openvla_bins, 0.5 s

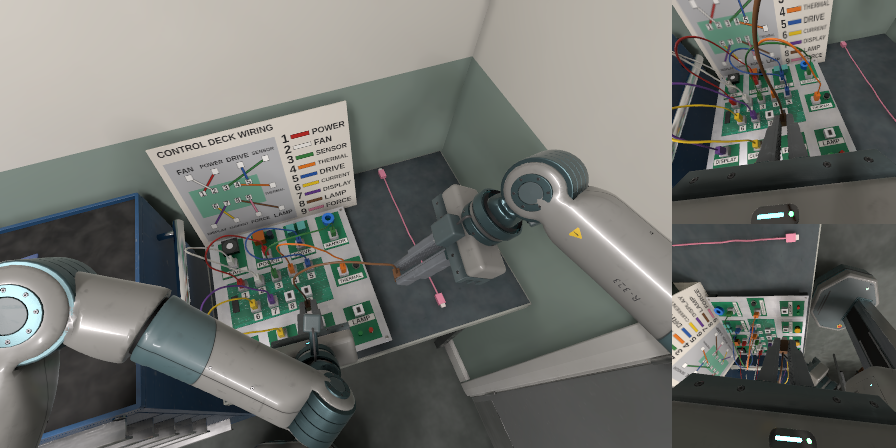R 114 81 580, -46 48 75, 10 86 -49, 15. L -53 167 684, -13 -25 96, 97 -24 7, 11. Base. Camera 805, -5 -49 -87

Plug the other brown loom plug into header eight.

102 173 204 123 96 118 0 99 117 162 128 126 124 0 128 128 128
